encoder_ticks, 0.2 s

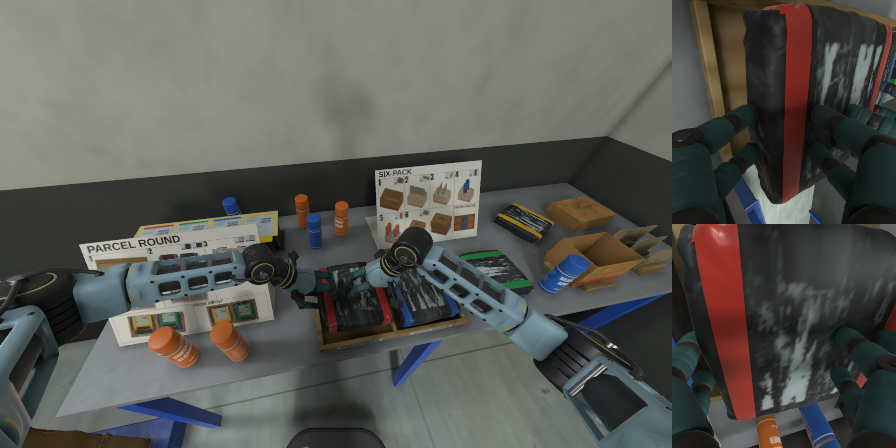R joints 37 36 -51 106 -123 82 129, 460 -83 971, 12 33 -94, -23 93 29, 102, tips 18 -68 128, 19 50 133, -19 49 132, -19 -69 128. L joints 69 46 -96 106 -97 39 -23, 443 32 965, 11 -59 -80, 15 -78 60, 42, tips 19 29 131, 19 -29 131, -19 -29 131, -19 29 131. Torso joints 828. Base. Head 0 44. Camera 137 0 1532, 72 0 -70, 0 -100 0
2465,2453,1470,3254,648,2979,3517,102,18,-68,128,19,50,133,-19,49,132,-19,-69,128,2829,2566,953,3254,949,2491,1783,42,19,29,131,19,-29,131,-19,-29,131,-19,29,131,828,0,0,2048,2048,2548

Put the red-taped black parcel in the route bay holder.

2443,2432,1447,3207,623,2927,3493,87,18,-54,132,19,48,133,-19,48,132,-19,-51,133,2787,2541,943,3206,935,2444,1757,27,19,29,131,19,-16,129,-19,-10,127,-19,29,131,828,0,0,2048,2048,2548
